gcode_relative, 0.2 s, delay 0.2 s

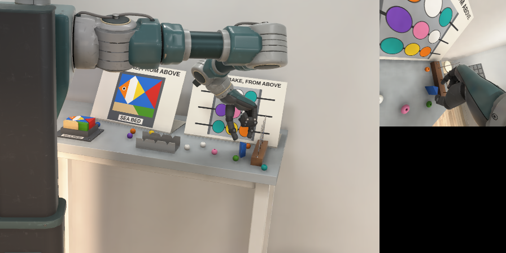R 382 -537 67, -32 -11 -94, 34 -94 -1, 18, tips 15 23 125, 15 70 126, 6 43 74, -10 40 66, -21 39 60. Base. Camera -1081 -190 606, 94 -12 -33, -11 -99 6

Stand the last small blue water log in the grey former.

G4 P0
